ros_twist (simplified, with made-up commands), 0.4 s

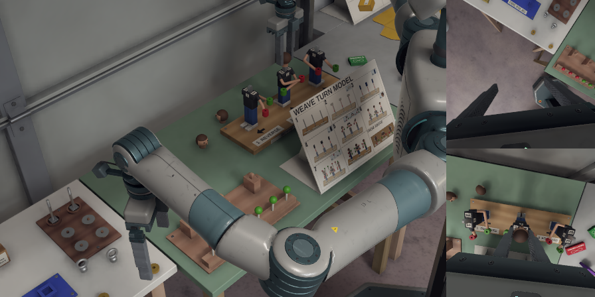R 454 -570 212, 0 0 -100, -59 -81 0, 39. L 628 427 380, 0 0 -100, 0 -100 0, 128. Base. Camera 304 1227 1357, 16 -74 -65, -98 -17 -5

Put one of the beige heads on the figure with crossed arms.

right_twist: {linear: {x: 0.000, y: -0.001, z: -0.032}, angular: {x: 0.00, y: -0.02, z: 0.00}}
right_gripper: {position: 0.053}
left_twist: {linear: {x: 0.000, y: 0.001, z: 0.000}, angular: {x: 0.00, y: 0.00, z: 0.00}}
left_gripper: {position: 0.128}
cmd_vel: {linear: {x: 0.000, y: 0.000}, angular: {z: 0.000}}
